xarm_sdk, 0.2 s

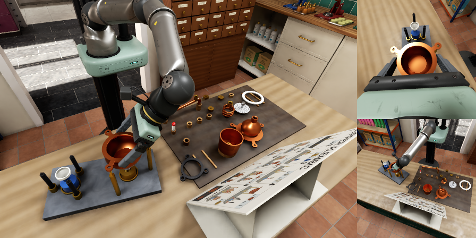R 693 -125 161, -18 -65 -74, -96 27 0, 105. Base. Camera 1053 -181 588, -61 39 -69, 51 86 4
arm.set_servo_cartesian([692.8, -124.8, 160.5, 179.9, -42.2, -105.4])
arm.set_gripper_position(810)
base.move(0.0, 0.0, 0.0)

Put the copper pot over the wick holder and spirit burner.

arm.set_servo_cartesian([692.9, -124.7, 151.5, 179.8, -42.4, -105.4])
arm.set_gripper_position(731)
